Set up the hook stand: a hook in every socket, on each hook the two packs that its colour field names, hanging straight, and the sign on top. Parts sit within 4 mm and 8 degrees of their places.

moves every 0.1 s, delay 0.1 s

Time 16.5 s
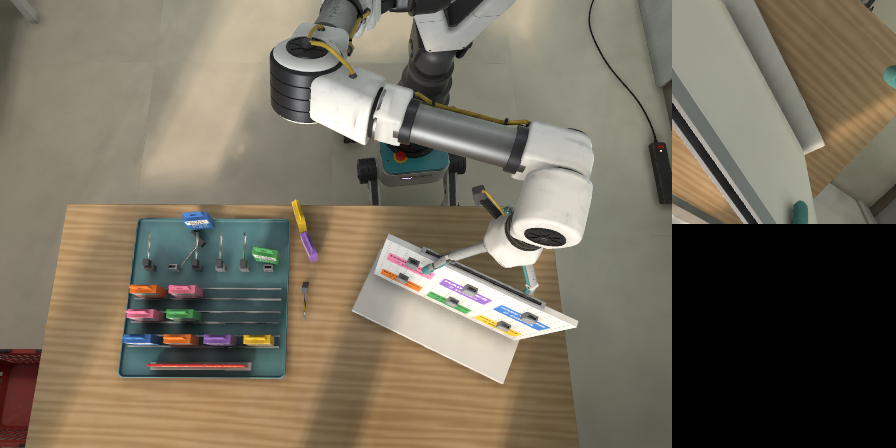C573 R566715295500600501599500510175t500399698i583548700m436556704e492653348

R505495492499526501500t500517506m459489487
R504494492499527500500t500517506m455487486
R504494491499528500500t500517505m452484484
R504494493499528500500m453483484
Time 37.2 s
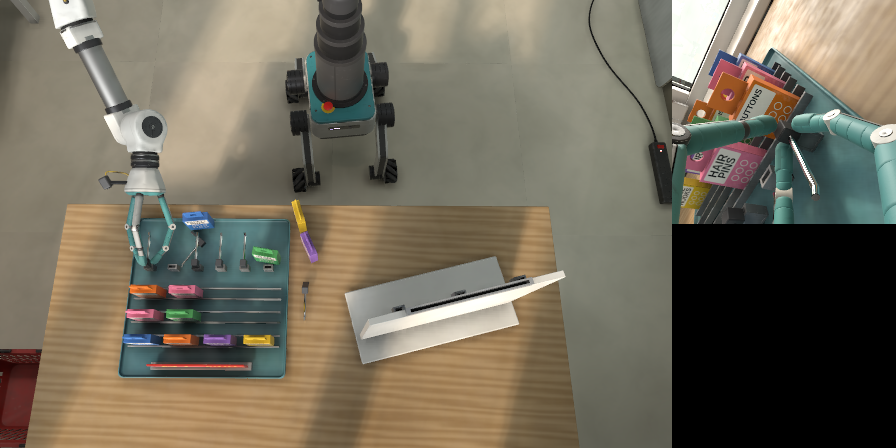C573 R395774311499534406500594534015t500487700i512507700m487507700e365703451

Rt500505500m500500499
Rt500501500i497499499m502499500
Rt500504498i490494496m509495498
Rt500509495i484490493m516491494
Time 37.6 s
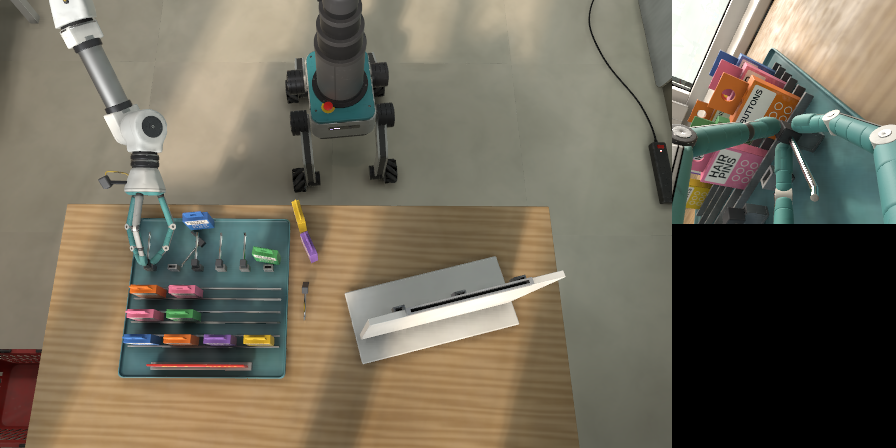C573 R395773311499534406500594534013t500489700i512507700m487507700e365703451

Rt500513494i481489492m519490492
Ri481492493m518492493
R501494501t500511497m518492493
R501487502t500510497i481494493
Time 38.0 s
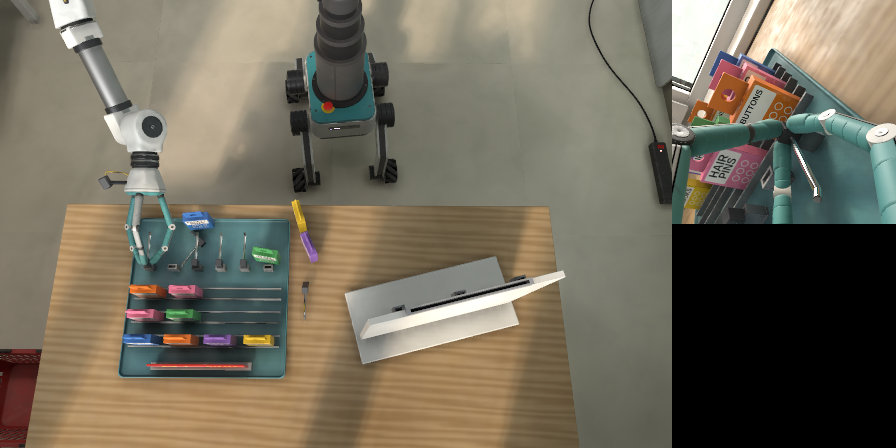C573 R395773311499533406500594533008t500492698i510504699m489505699e365703451

R501480502m519492493
R502474502t500507497i480493492m520493492
R507466503
R515456502
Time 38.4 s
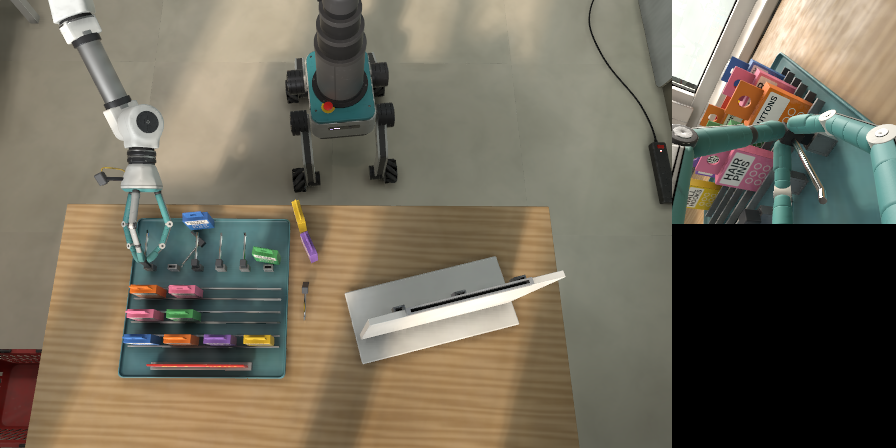C573 R395768311499534406500594534006t500495697i510504699m489505699e364702453

R530447502501499500500t500506498i480494492m520493492
R544443502501499499500
R556445501501498499500
R563450501501498499500i480495492m520494492
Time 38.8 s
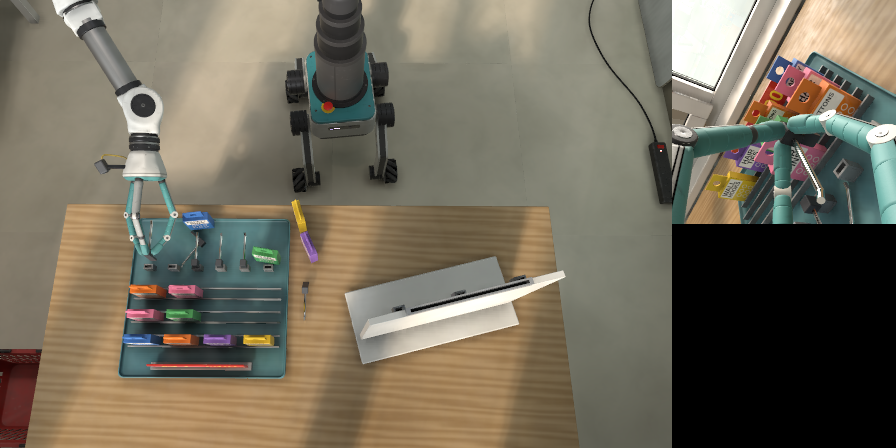C573 R405751312500534406501594534006t500495697i510504699m489505699e364700456

R568455500500498499500
R571460499499497498500t500505498i480496492m520495492e512488464
R573465497498497497500
R574470496497496496500t500505499
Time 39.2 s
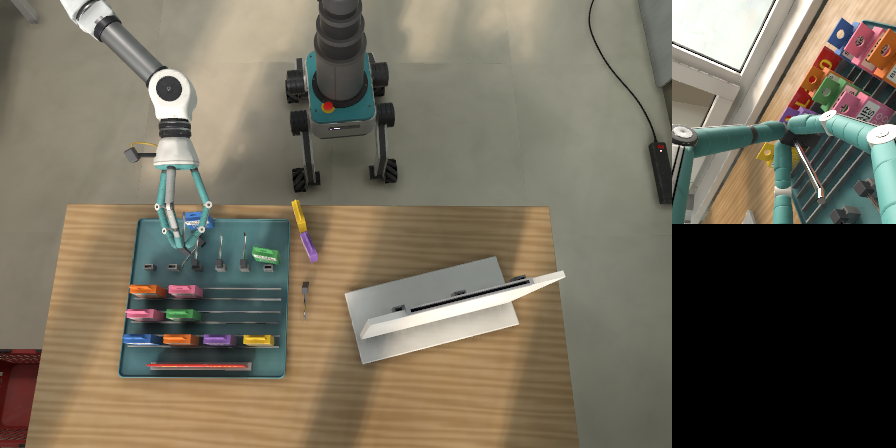C573 R428736311504535406502594535007t500495697i510505699m489506699e366698448

R576476495496495496500t500504499i479496492
R577480495495495496500e525493453
R578484495494495496500m521495492e529495451
R579489495494495496500e533497450
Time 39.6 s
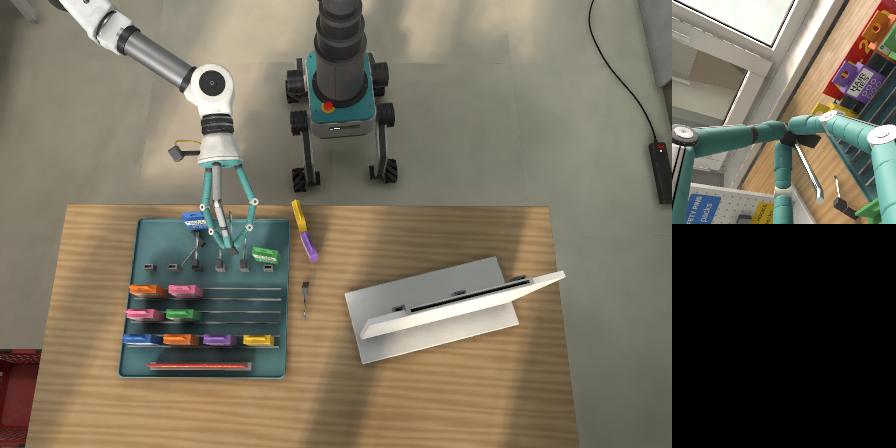C573 R454728309510530405504595530007t500495697i510505699m489506699e373694432

R579495495494494496500t500503499e538503450
R580498494493494495500e540507452
R580502495492494495500e545511453
R579505495492495495500
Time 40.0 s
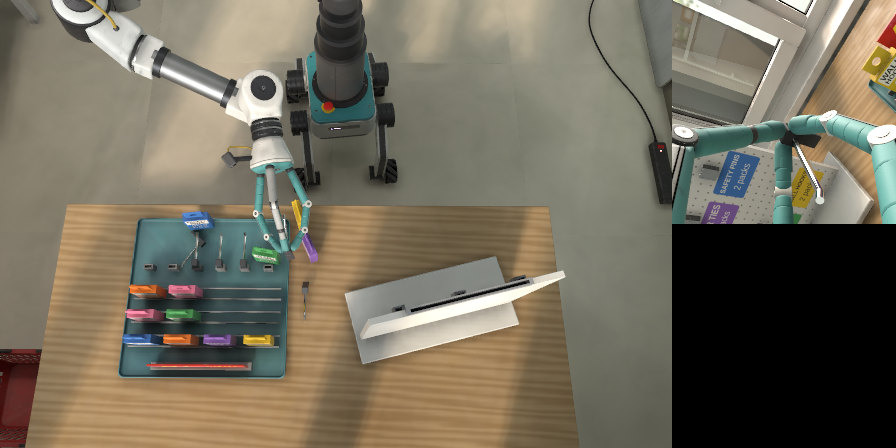C573 R481726306518522404507597524007t500495697i510505699m489506699e386694414

R579509496492495496500i478496492m522496492
R579511496492495496500t500502499
R579513496492495496500e559524465
R579514496492495495500e562525469
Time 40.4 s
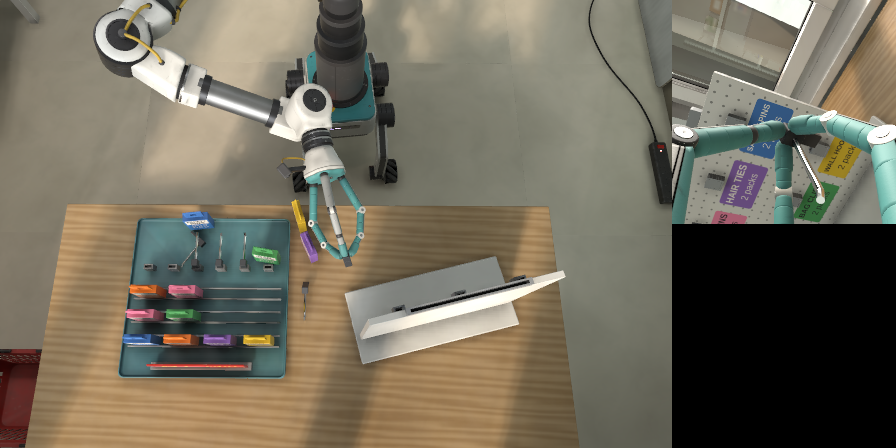C573 R508729304524512404511598515007t500495697i510505699m489506699e404699398

R579515496491495495500t500502500e565526473
R579517496491496496500e567529478
R572517494492497497500e564527483
R561515489493498497500e557523489
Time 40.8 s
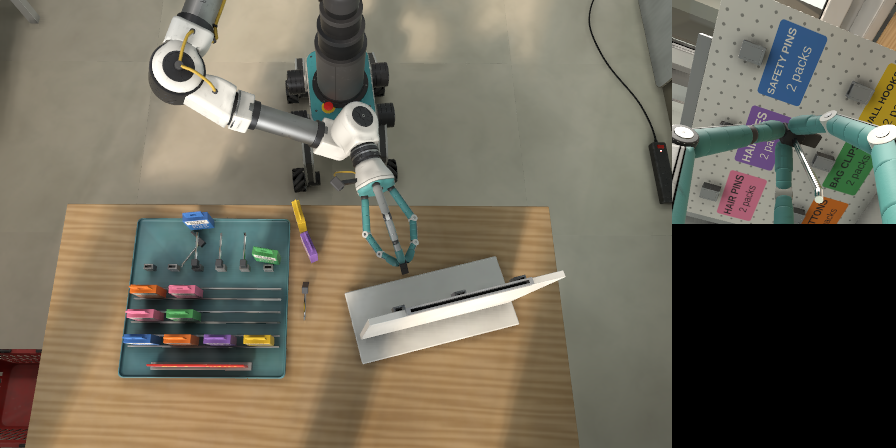C573 R535734301529501404516599506007t500494698i510505699m489506699e426708388

R544513484495498498500
R527510478
R514506480
R505502487
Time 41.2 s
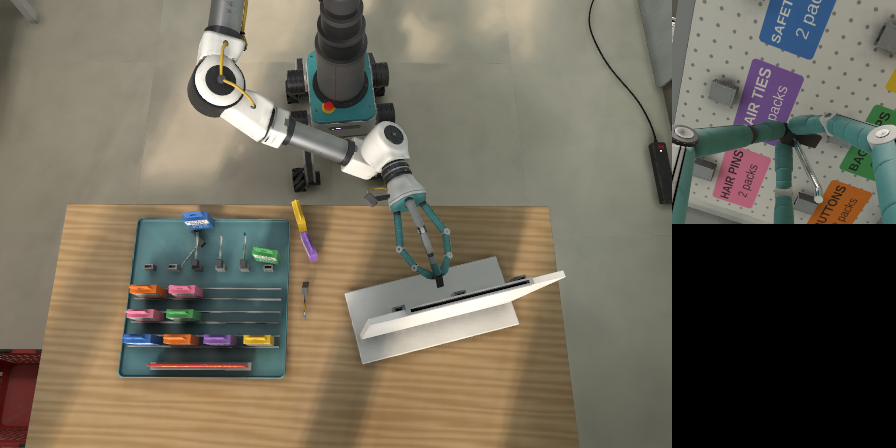C573 R550738295531495405518598501007t500494698i510505699m489506699e443715385

hold
R500499500
hold
hold
hold
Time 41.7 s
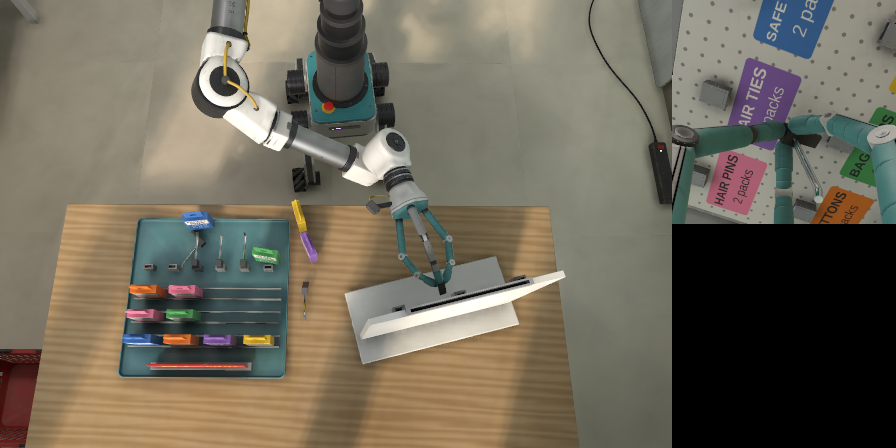C573 R550739293531496405518598501007t500494698i510505699m489506699e445715384

hold
R501499501
R500500501
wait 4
R502500500
R502501499499501499500t500501500
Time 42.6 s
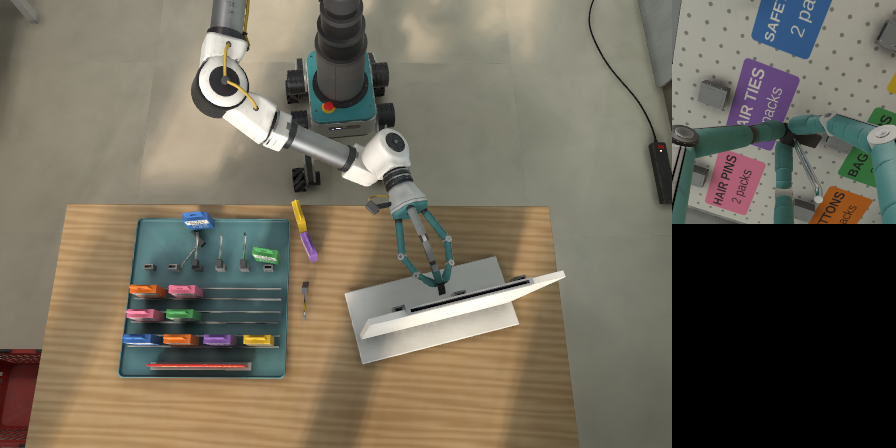C573 R550739293531496405518598501007t500494698i510505699m489506699e445715385

R503502497
R503503496498501498500
R503502495498501498500
R504503495498501498500
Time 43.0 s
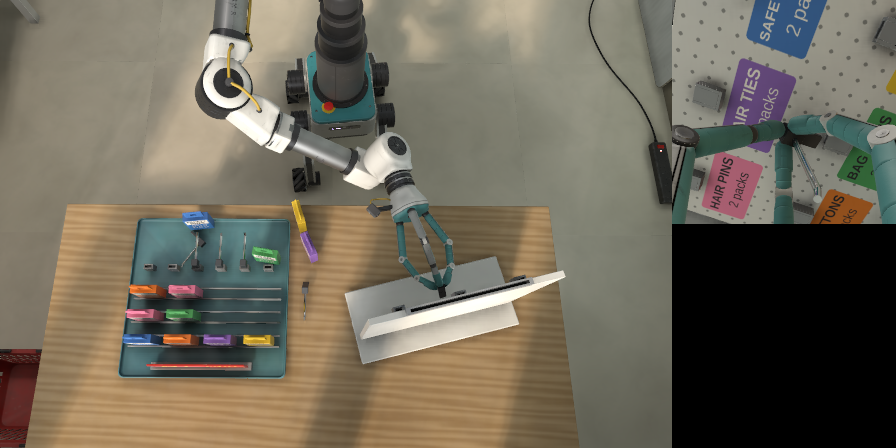C573 R551740291530494405519598500007t500494698i510505699m489506699e446717385

R504502495498501498500
R503503496498501499500
R503503496498501499500
R503503496498501499500
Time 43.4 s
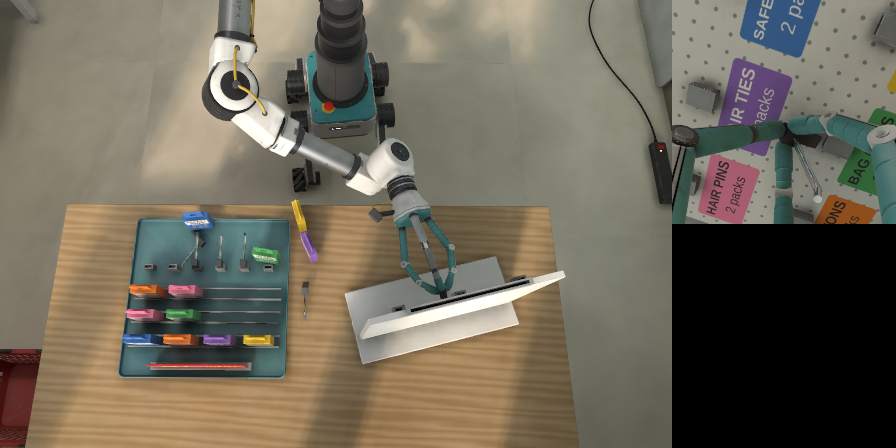C573 R551741289529491405521598497007t500494698i510505699m489506699e449719385

R502503497
R501503499499501499500
hold
R499501502
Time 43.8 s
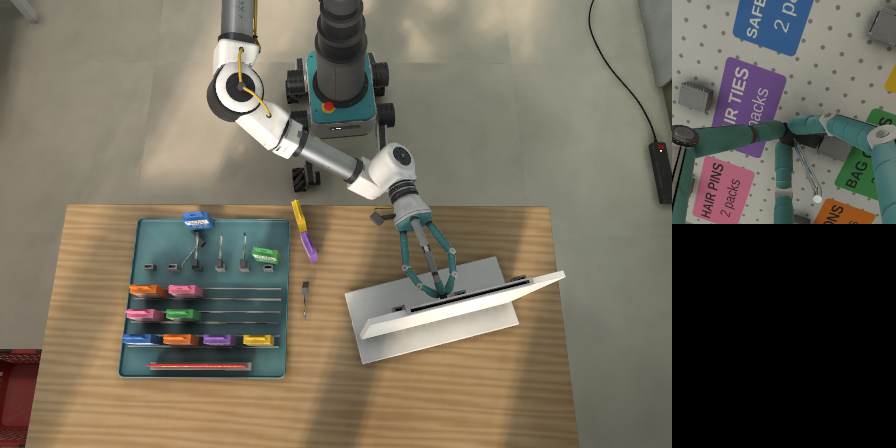C573 R552743288527489404522597496007t500494698i510505699m489506699e451721385

R499500503
R499500503501500501500
R501498502504501503500
R502496500507501506500
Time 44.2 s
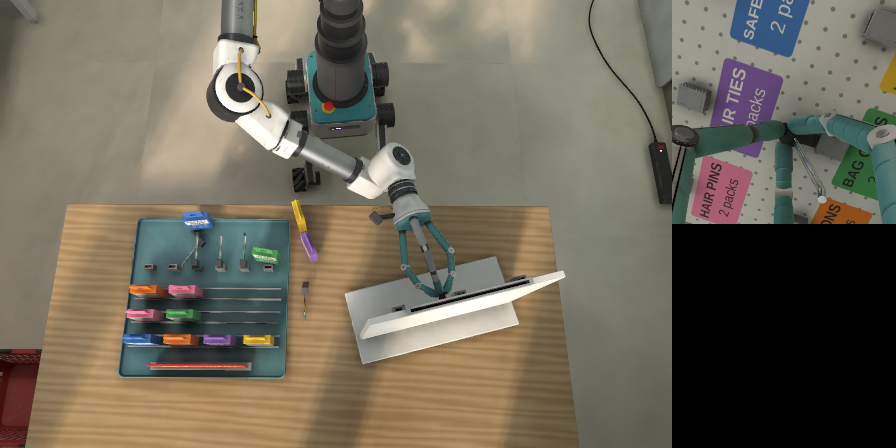C573 R551743288527490404522597496007t500494698i510505699m489506699e451721385

R504493498510502509500
R505493497513502511500e502475494
R506493496514502512500
R506494496515502512500
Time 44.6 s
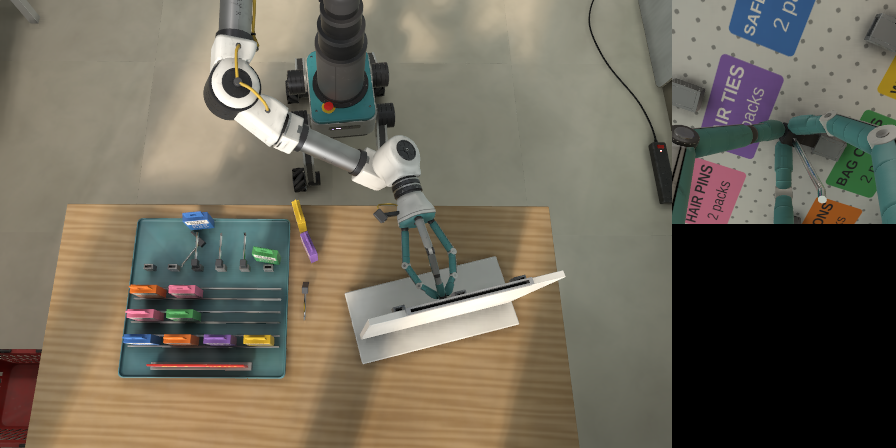C573 R552743287525504403513599508007t500494698i510505699m489506699e451716384

R506494496515502512500
R506495496514501511500
R506497496513501509500
R504500497510500507500
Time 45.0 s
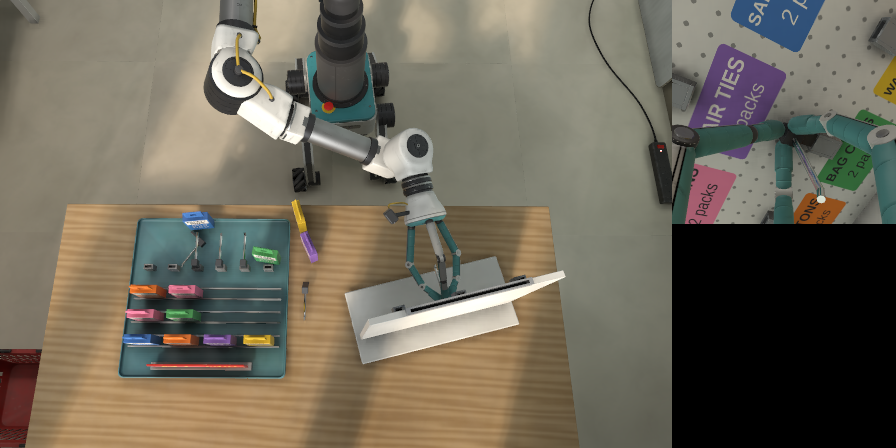C573 R554743285522523405500597524007t500494698i510505699m489506699e453707382

R503502499
R502504500
R501506501
R501506502499500500500
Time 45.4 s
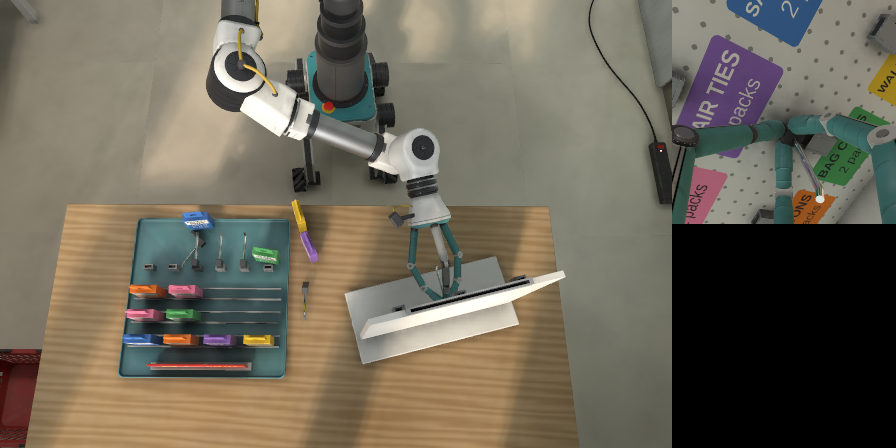C573 R554744285521531407495595531007t500494698i510505699m489506699e455703382

R501506502
R501505502
R501503502499500499500
hold
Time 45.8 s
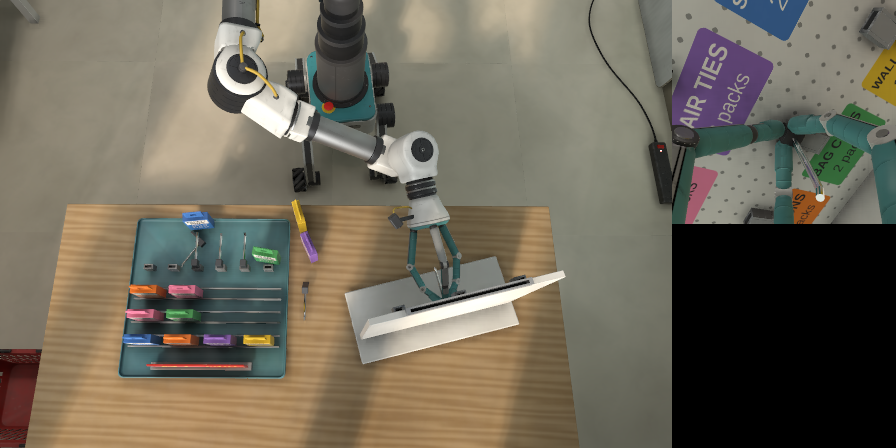C573 R554747285521530407495595530007t500494698i510505699m489506699e455705382

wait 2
Ri482496493m518495493
Rt500501500i492499498m508498498
Rt500499500i500501500m500501500
Rt500499500i501501500m499501500
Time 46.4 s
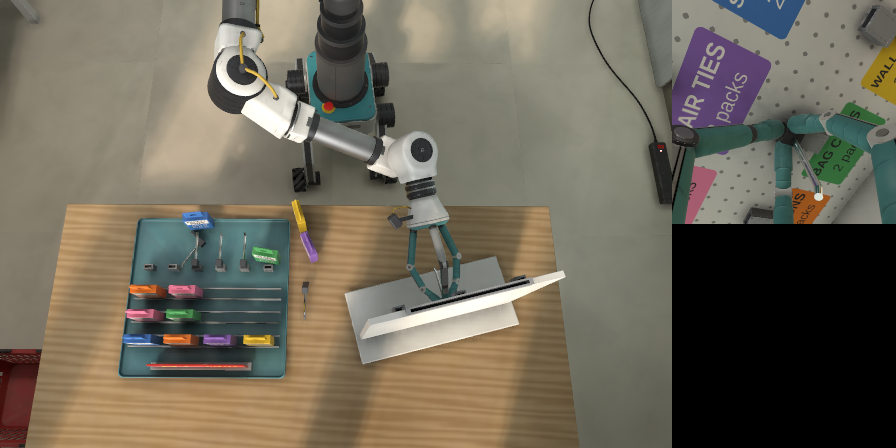C573 R554747285521529407496596529008t500493699i510504699m489506699e455706382

Rt500498500i501501500m499501500
Rt500497500i501501500m498501500
Rt500495500i503503500m497502500
Rt500493501m497502500
Ri501502500m499501500
